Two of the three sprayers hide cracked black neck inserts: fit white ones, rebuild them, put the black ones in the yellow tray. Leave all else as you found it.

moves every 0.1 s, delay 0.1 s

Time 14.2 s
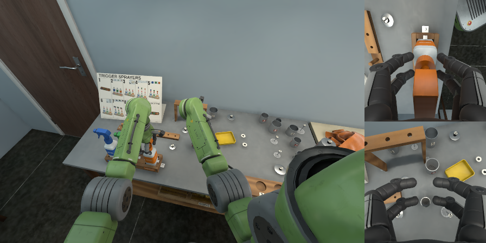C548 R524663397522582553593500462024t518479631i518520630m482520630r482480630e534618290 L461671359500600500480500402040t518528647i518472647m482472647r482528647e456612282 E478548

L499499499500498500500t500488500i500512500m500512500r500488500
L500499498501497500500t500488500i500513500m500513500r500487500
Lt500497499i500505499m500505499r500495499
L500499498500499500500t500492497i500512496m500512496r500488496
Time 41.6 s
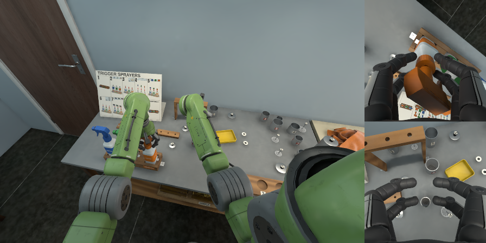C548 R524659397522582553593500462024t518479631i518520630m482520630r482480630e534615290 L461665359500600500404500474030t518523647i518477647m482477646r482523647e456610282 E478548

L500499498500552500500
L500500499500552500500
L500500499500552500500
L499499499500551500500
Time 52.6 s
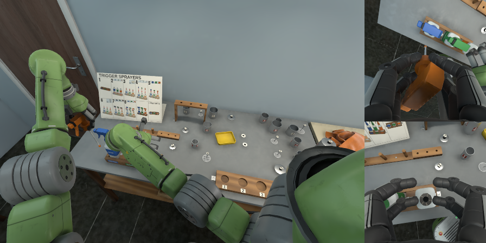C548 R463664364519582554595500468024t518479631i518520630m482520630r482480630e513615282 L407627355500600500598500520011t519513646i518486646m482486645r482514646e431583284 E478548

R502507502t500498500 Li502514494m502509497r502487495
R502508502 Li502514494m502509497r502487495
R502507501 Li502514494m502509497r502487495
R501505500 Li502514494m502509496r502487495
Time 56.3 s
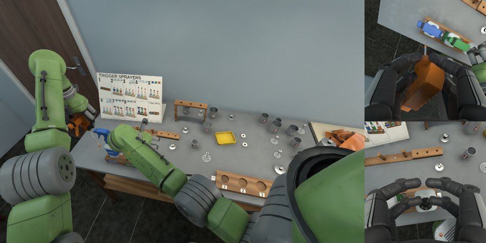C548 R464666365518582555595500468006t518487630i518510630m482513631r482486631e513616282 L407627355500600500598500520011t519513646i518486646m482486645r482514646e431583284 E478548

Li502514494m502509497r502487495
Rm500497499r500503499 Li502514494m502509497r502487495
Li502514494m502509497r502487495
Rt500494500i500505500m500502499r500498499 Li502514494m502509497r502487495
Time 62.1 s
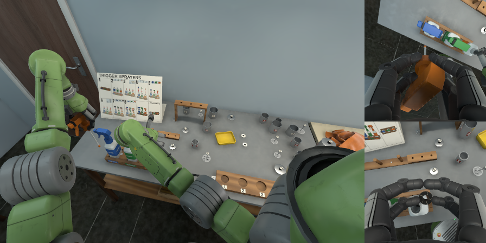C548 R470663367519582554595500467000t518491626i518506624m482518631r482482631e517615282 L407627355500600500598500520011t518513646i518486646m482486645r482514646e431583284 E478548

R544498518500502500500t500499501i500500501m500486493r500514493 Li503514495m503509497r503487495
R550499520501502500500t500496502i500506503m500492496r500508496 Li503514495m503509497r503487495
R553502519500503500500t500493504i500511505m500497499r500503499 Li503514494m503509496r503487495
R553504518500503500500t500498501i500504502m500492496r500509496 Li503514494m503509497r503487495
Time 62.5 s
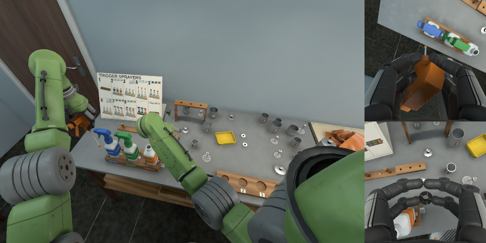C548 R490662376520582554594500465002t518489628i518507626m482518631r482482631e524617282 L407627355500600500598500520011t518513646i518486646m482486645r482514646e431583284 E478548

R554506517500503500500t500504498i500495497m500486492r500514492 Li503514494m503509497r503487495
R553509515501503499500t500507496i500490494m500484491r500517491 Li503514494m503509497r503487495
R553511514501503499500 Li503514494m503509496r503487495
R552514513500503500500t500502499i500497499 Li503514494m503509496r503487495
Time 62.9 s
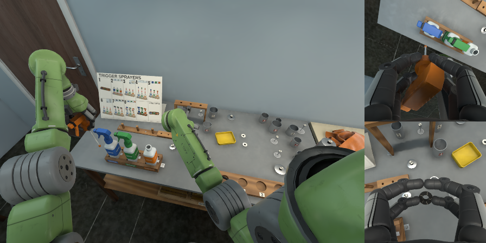C548 R512666383522582552592500461000t518491626i518505624m482518630r482482631e532619281 L407627355500600500598500520011t518513646i518486646m482486645r482514646e431583284 E478548

R552515513500504500500t500499500i500500501m500486493r500514492 Li503514494m503509496r503487495
R551518512501504499500t500495502i500506503m500492496r500508495 Li503514494m503509497r503487495
R550520512501504499500t500493504i500510505m500497499r500503499 Li503514494m503509497r503487495
R549522513501504500500t500498502i500504502m500492496r500508496 Li503514494m503509497r503487495
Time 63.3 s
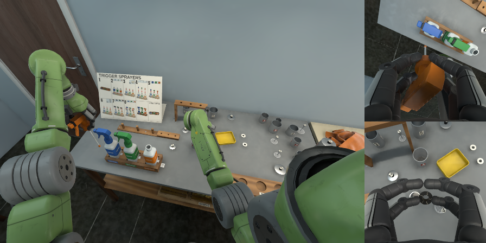C548 R533673389525582551590500456003t518488627i518508626m482518631r482482631e537622282 L407627355500600500598500520011t518513646i518486646m482486645r482514646e431583284 E478548

R548524514500504500500t500504498i500495497m500486492r500514492 Li503514494m503509496r503487495
R545527515500505500500t500507495i500490494m500484491r500517490 Li503514494m503509496r503487495
R542528517501505499500t500505497 Li503514494m503509496r503487495
R537528518501505499500t500502499i500497498 Li503514494m503509497r503487495
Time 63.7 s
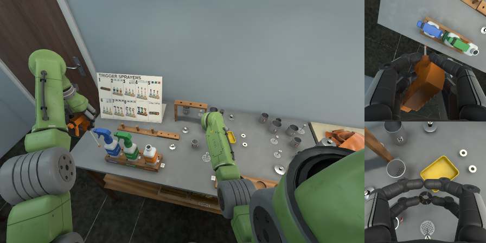C548 R552684396528582549587500450000t518491626i518505624m482518630r482482631e541625287 L407626355500600500598500520011t518513646i518486646m482486645r482514646e431583284 E478548

R530525518500504500500t500499501i500500501m500486493r500514492 Li503514494m503509497r503487495
R521519515500504500500t500495503i500506504m500492497r500508496 Li503514494m503509497r503487495
R514513511t500493504i500510506m500497499r500503499 Li503514494m503509497r503487495
R507508506501502500500t500498501i500504502m500492496r500509496 Li503514494m503509497r503487495
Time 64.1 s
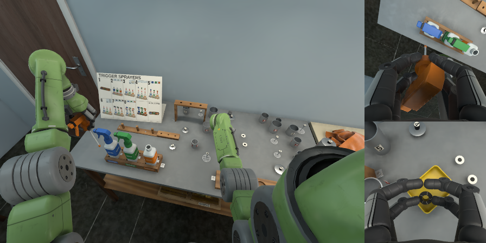C548 R564694403531582547584500445003t518488628i518507626m482518631r482482631e544626296 L407627355499600500598500520011t518513646i518486646m482486645r482514646e431583284 E478548

R502502502501501500500t500504497i500495496m500486492r500514492 Li503514494m503509496r503487495
Rt500507495i500490493m500483490r500516490 Li503514494m503509496r503487495
Rt500505497i500492495m500484491 Li503514494m503509496r503487495
Rt500502500i500497499 Li503514494m503509497r503487495
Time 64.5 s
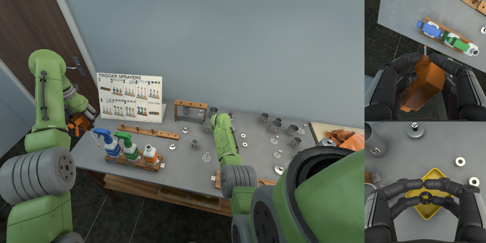C548 R565695404532582548583500444000t518491625i518505624m482518630r482482631e544626299 L407626355500600500598500520011t518513646i518486646m482486645r482514646e431583284 E478548

Rt500499501i500501501m500486492r500514492 Li503514494m503509497r503487495
Rt500496503i500506504m500492496r500508496 Li503514494m503509497r503487495
R499499499t500493504i500510505m500497499r500503499 Li503514494m503509497r503487495
Rt500497501i500504502m500492496r500508496 Li503514494m503509497r503487495
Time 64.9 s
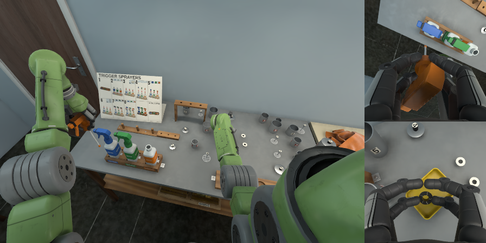C548 R565695404532582548583500444002t518489628i518508626m482518631r482482631e544626298 L407627355500600500598500520011t518513646i518486646m482486645r482514646e431583284 E478548

Rt500504497i500494496m500486492r500514492 Li503514494m503509496r503487495
Rt500507496i500490494m500484491r500516491 Li503514494m503509496r503487495
Li503514494m503509496r503487495
Rt500502499i500497499 Li503514494m503509497r503487495
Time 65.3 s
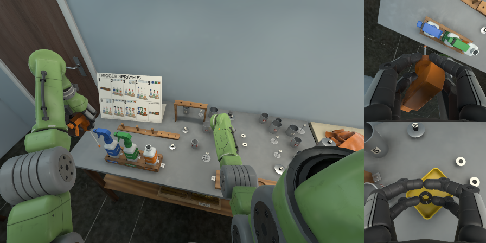C548 R565695404532582548583500444000t518491626i518505624m482518630r482482631e544626299 L407626355500600500598500520011t518513646i518486646m482486645r482514646e431583284 E478548

Rt500499501i500501501m500487493r500514493 Li503514494m503509497r503487495
R499502499t500495503i500507504m500493497r500507497 L500503498i503514494m503509497r503487495
R499507499t500493504i500510505m500497499r500503499e499500504 L500507498i503514494m503509497r503487495e498506503
R500509499t500498501i500504502m500492496r500508496e499501504 L500509498i503514494m503509497r503487495e498507503
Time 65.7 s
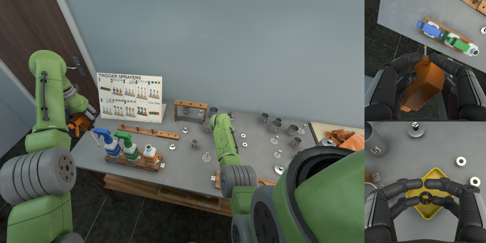C548 R565696404532582548583500444001t518490627i518506626m482518630r482482631e544626299 L407627355500600500598500520011t518513646i518486646m482486645r482514646e431584284 E478548

Rt500504497i500494496m500486492r500514491e499502502 Li503514494m503509496r503487495e499504503
Rt500507496i500490494m500484491r500517490e499502501 Li503514494m504509496r503487495e499502503
Li503514494m504509496r503487495
Rt500502499i500497499 Li503514494m504509497r503487495
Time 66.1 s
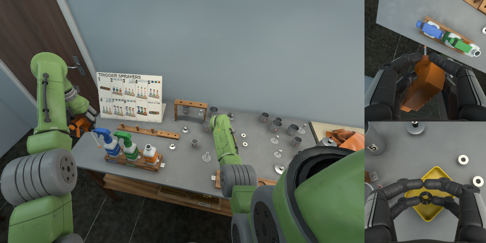C548 R565697404532582548583500444000t518491626i518505624m482518630r482483631e544626299 L407628355500600500598500520011t518513646i518486646m482486645r482514646e431585284 E478548

Rt500499501i500500501m500486493r500514493 Li503514494m504509497r504487495
Rt500496502i500506503m500492496r500508496 Li504514494m504509497r504487495
Rt500493504i500510505m500497499r500503499 Li504514494m504509497r504487495
R500501499t500498501i500504502m500491496r500509495e500507501 Li504514494m504509497r504487495
R500505498t500504498i500494497m500485492r500515492e500508502 Li504514494m504509497r504487495
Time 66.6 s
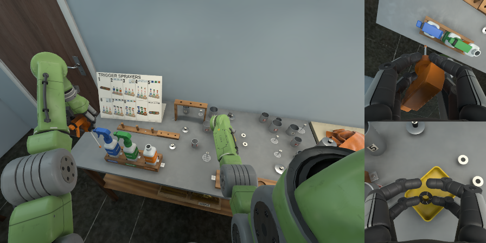C548 R565697404532582548583500444008t518486629i518511628m482518631r482482631e544626299 L407628355500600500598500520011t518513646i518486646m482486645r482514646e431585284 E478548

R500510498t500507496i500490494m500484491r500516491 Li504514494m504509496r504487495
R499510499 Li504514494m504509496r504487495
R499512499t500502499i500497499 Li504514494m504509496r504487495
R500511498t500499500i500500501m500486492r500514492 Li504514494m504509497r504487495
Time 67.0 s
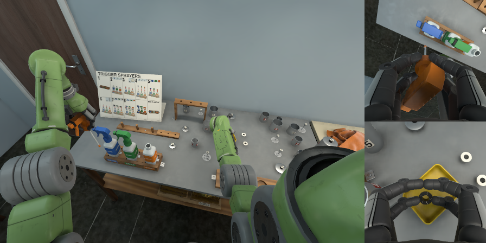C548 R565700404532582548583500444000t518491626i518505624m482518630r482482631e544627299 L407626355500600500598500520011t518513646i518486646m482486645r482514646e431584284 E478548

R500506499t500495502i500506503m500492496r500508496 Li504514494m504509497r504487495
Rt500493504i500510505m500497499r500503499 Li504514494m504509497r504487495
Rt500498502i500504502m500492496r500508496 Li504514494m504509497r504487495
Rt500504498i500495497m500486493r500514492 Li504514494m504509497r504487495
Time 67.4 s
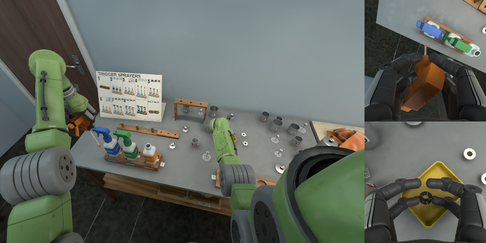C548 R565702404532582548583500444006t518487628i518509627m482518630r482482631e544628300 L407627355500600500598500520011t518513646i518486646m482486645r482514646e431584284 E478548

Rt500507496i500490494m500484491r500517491 Li504514494m504509496r504487495
R500499499 Li504514494m504509496r504487495
Ri500497498 Li504514494m504509496r504487495
Rt500498500i500502500m500487493r500513492 Li504514494m504509497r504487495
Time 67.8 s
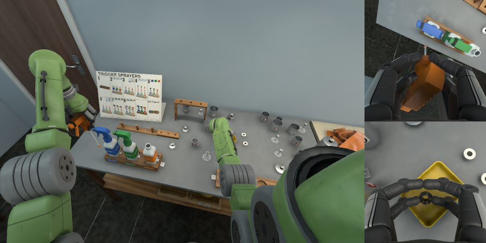C548 R565702404532582548583500444000t518491626i518504624m482518630r482483631e544628300 L407627355500600500598500520011t518513646i518486646m482486645r482514646e431584284 E478548

Rt500491503i500511504m500497497r500503497 Li504514494m504509497r504487495
Rt500485505i500518506m500505500r500494499 Li504514494m504509497r504487495
Rt500487504i500518505m500507500r500492500 Li504514494m504509497r504487495
Rt500492502m500507501r500492501 Li504514494m504509497r504487495
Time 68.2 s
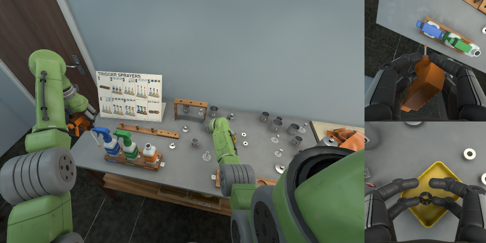C548 R565702404532582548583500444014t518483629i518514628m482519629r482482630e544628300 L407627355500600500598500520011t518513646i518486646m482486645r482514646e431584284 E478548

Rt500497500i500505501r500496501 Li504514494m504509496r504487495
R500493499i500502501 Li504514494m504509496r504487495
R500485498 Li504514494m504509496r504487495
R504483496500502500500 Li504514494m504509497r504487495
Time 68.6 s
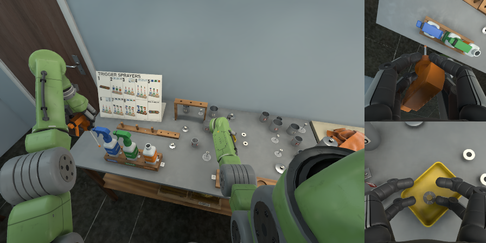C548 R565701404532582548583500444033t518475631i518525630m482525630r482475631e544628300 L407627355500600500598500520011t518513646i518486646m482486645r482514646e431584284 E478548

R508487492500504500500 Li504514494m504509497r504487495
R517488489500508500500 Li504514494m504509497r504487495
R525485487500513500500 Li504514494m504509497r504487495
R535486488500519500500 Li504514494m504509496r504487495
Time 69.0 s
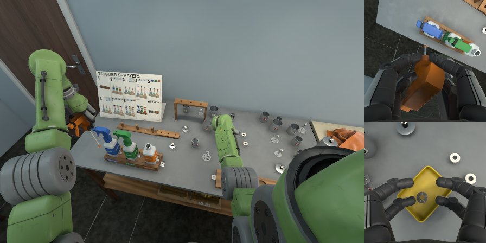C548 R570695401535582545578500438034t518475630i518525631m482525630r482475631e545627298 L407627355500600500598500520011t518513646i518486646m482486645r482514646e431584284 E478548

R543489490500524500500 Li504514494m504509496r504487495
R547498492500528499500 Li504514494m504509496r504487495
R546507492500531499500 Li504514494m504509497r504487495
R538513489500529499500 Li504514494m504509497r504487495
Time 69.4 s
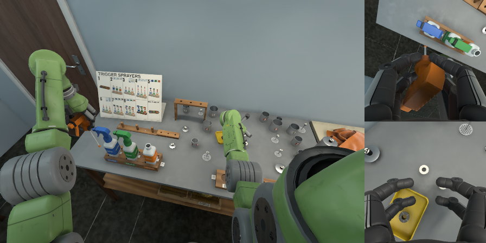C548 R586692398547582533557501418034t518475630i518525631m482525630r482475631e548625302 L407627355500600500598500520011t518513646i518486646m482486645r482514646e431584284 E478548

R528515485500525500500 Li504514494m504509497r504487495
R518514485500518500500 Li504514494m504509497r504487495
R510508488500511500500 Li504514494m504509496r504487495
R504504492500505500500 Li504514494m504509496r504487495
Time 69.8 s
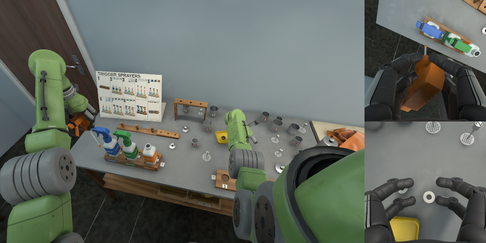C548 R598698392555582514524500403034t518475630i518525631m482525630r482475631e552622310 L407627355499600500598500520011t518513646i518486646m482486645r482514646e431584283 E478548

R501501496500502500500 Li504514494m504509496r504487495
R500500498 Li504514494m504509497r504487495
Li504514494m504509497r504487495
Li504514494m504509497r504487495
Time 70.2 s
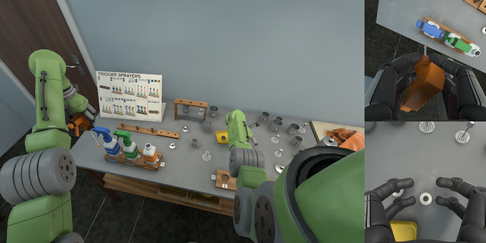C548 R600700391556582511520500402034t518475630i518525631m482525630r482475631e553622311 L407627355500600500598500520011t518513646i518486646m482486645r482514646e431584284 E478548

Li504514494m504509497r504487495
Li504514494m504509496r504487495
Li504514494m504509496r504487495
Li504514494m504509496r504487495
R499498498 Li504514494m504509497r504487495
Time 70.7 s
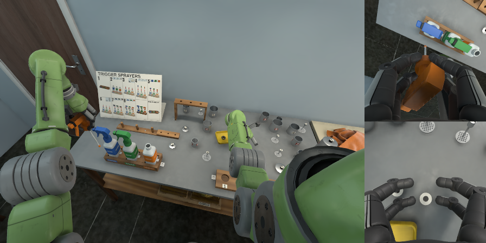C548 R600700391556582511520500402034t518475630i518525631m482525630r482475631e553622311 L407627355500600500598500520011t518513646i518486646m482486645r482514646e431584284 E478548

Li504514494m504509497r504487495
R500498498 Li504514494m504509497r504487495
Li504514494m504509497r504487495
Li504514494m504509497r504487495
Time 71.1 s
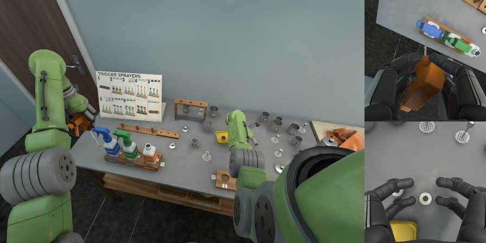C548 R600700391556582511520500402034t518475630i518525631m482525630r482475631e553623311 L407627355500600500598500520011t518513646i518486646m482486645r482514646e431584284 E478548

R499500499 Li504514494m504509496r504487495
R499504499 Li504514494m504509496r504487495
R499507499 Li504514494m504509496r504487495
R499508498 Li504514494m504509497r504487495
R499507498 Li504514494m504509497r504487495
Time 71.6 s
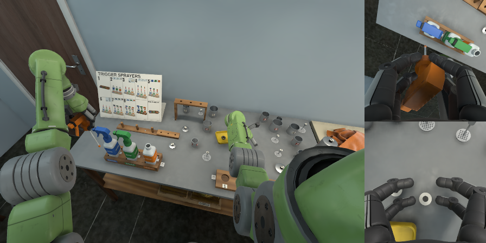C548 R600702391556582511520500402034t518475630i518525631m482525630r482475631e553623312 L407627355500600500598500520011t518513646i518486646m482486645r482514646e431584284 E478548

R499506498 Li504514494m504509497r504487495
R500503499 Li504514494m504509496r504487495
R500501499 Li504514494m504509496r504487495
Li504514494m504509496r504487495
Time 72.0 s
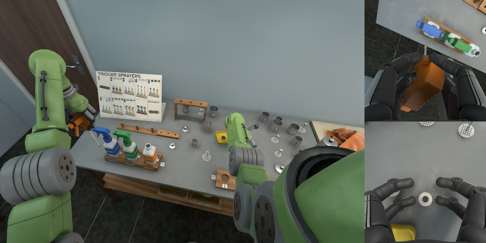C548 R600705391556582511520500402034t518475630i518525631m482525630r482475631e553623313 L407627355500600500598500520011t518513646i518486646m482486645r482514646e431584284 E478548

Li504514494m504509497r504487495
Li504514494m504509497r504487495
Li504514494m504509497r504487495
Li504514494m504509497r504487495
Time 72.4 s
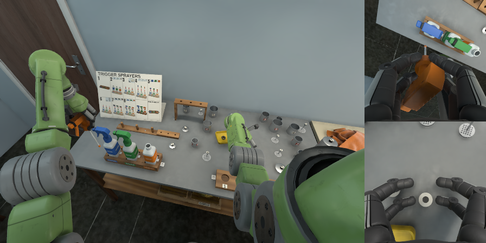C548 R600705391556582511520500402034t518475630i518525631m482525630r482475631e553623313 L407627355500600500598500520011t518513646i518486646m482486645r482514646e431584284 E478548

Rt500505500i500495500m500496500r500505500 Li504514494m504509497r504487495
Rt500511500i500490500m500490500r500510500 Li504514494m504509496r504487495
Rt500512500i500488500m500488500r500512500 Li504514494m504509496r504487495
Rt500499499i500499499m500499499r500501499 Li504514494m504509496r504487495
Rt500499499i500497498m500497498r500503498 Li504514494m504509497r504487495
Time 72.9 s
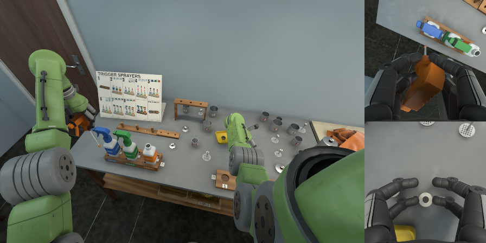C548 R600705391556582511520500402016t518485631i518517631m482518631r482483631e553623313 L407627355500600500598500520011t518513646i518486646m482486645r482514646e431584284 E478548

Rt500501498i500495496m500494496r500507495 Li504514494m504509497r504487495
Rt500505498i500491496m500491496r500509496 Li504514494m504509497r504487495
Li504514494m504509497r504487495
Ri500497499 Li504514494m504509496r504487495
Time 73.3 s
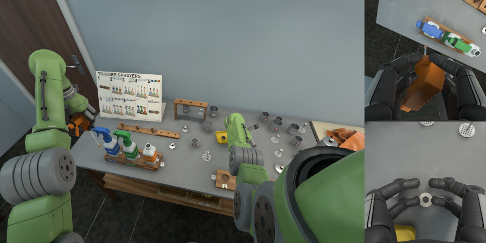C548 R600705391556582511520500402010t518485629i518511627m482518630r482483630e553623313 L407627355500600500598500520011t518513646i518486646m482486645r482514646e431584284 E478548

Li504514494m504509496r504487495
Li504514494m504509496r504487495
R499498498 Li504514494m504509497r504487495
R499496498 Li504514494m504509497r504487495
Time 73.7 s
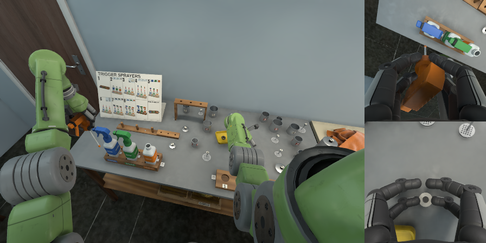C548 R600705391556582511520500402005t518487628i518508626m482518630r482483630e553623313 L407627355500600500598500520011t518513646i518486646m482486645r482514646e431584284 E478548

R499493498 Li504514494m504509497r504487495
R500491499 Li504514494m504509497r504487495
R500490499 Li504514494m504509496r504487495
R500490498 Li504514494m504509496r504487495
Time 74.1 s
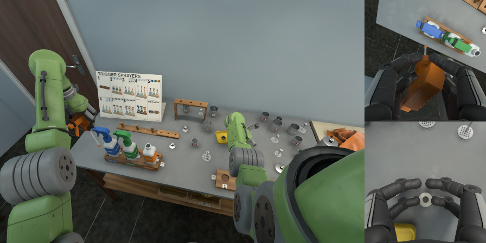C548 R600703391556582512520500402005t518487628i518508626m482518630r482483630e553623312 L407627355500600500598500520011t518513646i518486646m482486645r482514646e431584284 E478548

R499491498 Li504514494m504509496r504487495
R499493498 Li504514494m504509497r504487495
R500495499 Li504514494m504509497r504487495
Li504514494m504509497r504487495
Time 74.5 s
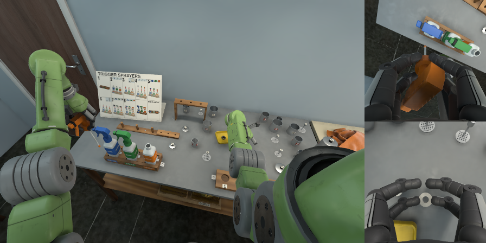C548 R600700391556582512520500402005t518487628i518508626m482518630r482483630e553623311 L407627355500600500598500520011t518513646i518486646m482486645r482514646e431584284 E478548

Li504514494m504509497r504487495
Li504514494m504509497r504487495
Li504514494m504509496r504487495
R499498498 Li504514494m504509496r504487495
R494494496500499500500 Li504514494m504509496r504487495
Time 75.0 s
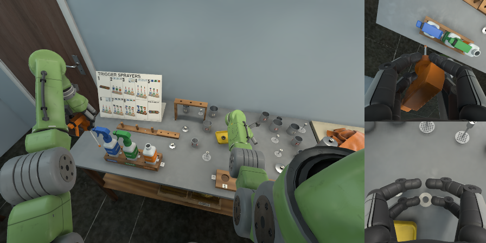C548 R600700391556582511520500402005t518487628i518508626m482518630r482483630e553623311 L407627355500600500598500520011t518513646i518486646m482486645r482514646e431584284 E478548

R487489494500497500500 Li504514494m504509497r504487495
R477482490500494499500 Li504514494m504509497r504487495
R469477487500492499500 Li504514494m504509497r504487495
R460473484500490500500 Li504514494m504509496r504487495
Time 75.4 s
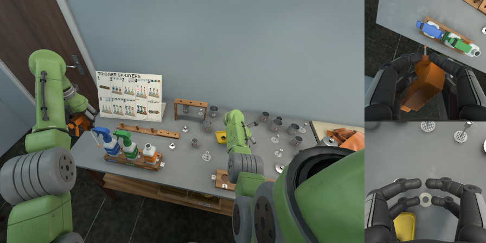C548 R595696389556582514524500403005t518487628i518508626m482518630r482483630e550624305 L407627355499600500598501520011t518513646i518486646m482486645r482514646e431584284 E478548

R454472484500489500500 Li504514494m504509496r504487495
R450474485500488500500 Li504514494m504509496r504487495
R448476487499487500500 Li504514494m504509497r504487495
R447479489499487500500 Li504514494m504509497r504487495
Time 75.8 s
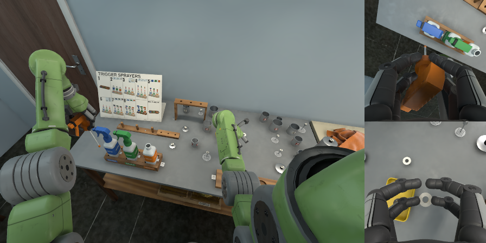C548 R580686384553582522537501407005t518487628i518508626m482518630r482483630e544626292 L407627355500600500598500520011t518513646i518486646m482486645r482514646e431584284 E478548

R445482490499487500500 Li504514494m504509497r504487495
R444486491500487500500 Li504514494m504509497r504487495
R444487492500487500500 Li504514494m504509497r504487495
R443489493500487500500 Li504514494m504509496r504487495
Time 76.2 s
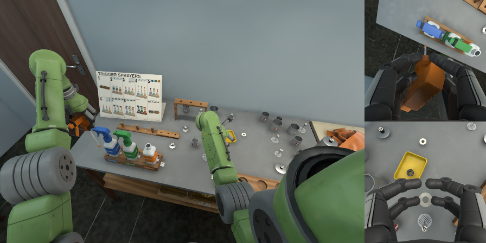C548 R555678379548582532555500417005t518487628i518508626m482517630r482483630e539625283 L407627355500600500598500520011t518513646i518486646m482486645r482514646e431584284 E478548

R443490494500487501500 Li504514494m504509496r504487495
R443492494499487501500 Li504514494m504509496r504487495
R443492495499487501500 Li504514494m504509497r504487495
R443492496500487500500 Li504514494m504509497r504487495
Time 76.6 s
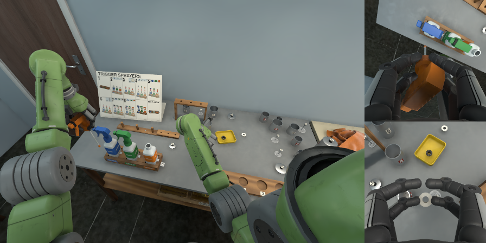C548 R531674377541582540570500428005t518487628i518508626m482517630r482483630e535624280 L407627355500600500598500520011t518513646i518486646m482486645r482514646e431584284 E478548

R443493496500487500500 Li504514494m504509497r504487495
R443492495500488501500 Li504514494m504509497r504487495
R444490495500488501500 Li504514494m504509496r504487495
R444489494500488501500 Li504514494m504509496r504487495
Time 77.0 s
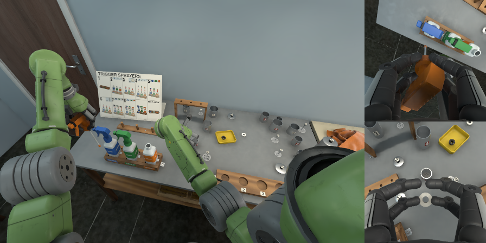C548 R507671376534582547581500442005t518487628i518508626m482517630r482483630e529623281 L407627355500600500598500520011t518513646i518486646m482486645r482514646e431584284 E478548

R445488494500488501500 Li504514494m504509496r504487495
R446487494500489501500 Li504515494m504509497r504487495
R449486493500490500500 Li504515494m504509497r504487495
R455486493500491500500 Li504514494m504509497r504487495
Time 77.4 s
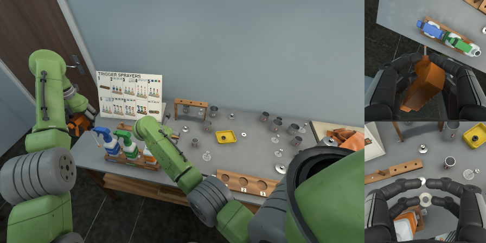C548 R487667374526582551589500454005t518487628i518508626m482517630r482483630e520620284 L407627355500600500598500520011t518513646i518486646m482486645r482514646e431584284 E478548

R463486494500492501500 Li504514494m504509497r504487495
R474489495500494501500 Li504514494m504509497r504487495
R483492496500496501500 Li504514494m504509496r504487495
R492496497 Li504514494m504509496r504487495
